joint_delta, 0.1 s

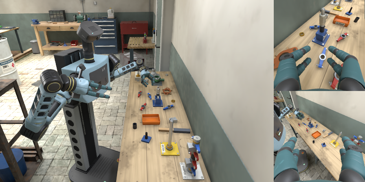R joints 1 67 54 118 -45 96 -119, 322 -297 410, 33 82 -47, 94 -33 8, 112, tips 19 -66 131, 19 66 131, -19 66 131, -19 -66 131. L joints -37 24 64 119 99 -90 27, 301 436 109, 62 -52 -59, -64 -77 0, 44, tips 19 30 131, 19 -30 131, -19 -31 131, -19 30 131. Torso joints 652. Base. Camera 796 -925 800, -36 81 -46, 91 41 -1

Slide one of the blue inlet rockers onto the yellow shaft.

R500500500500500500500500 L509505438488492499455501t500500500i500500500m500500500r500500500 B500500500
